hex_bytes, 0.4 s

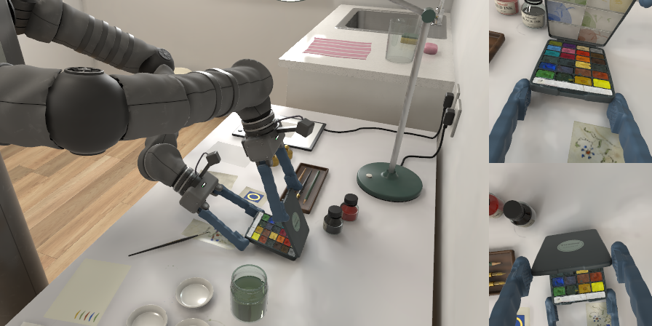R 90 500 663, 34 93 -13, -35 0 -94, 96. L 14 602 692, 81 50 -30, -34 0 -94, 92. Camera 622, 0 53 85, 100 -1 0

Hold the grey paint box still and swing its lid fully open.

AEE80997C80BA1081256F80080080080080080056B
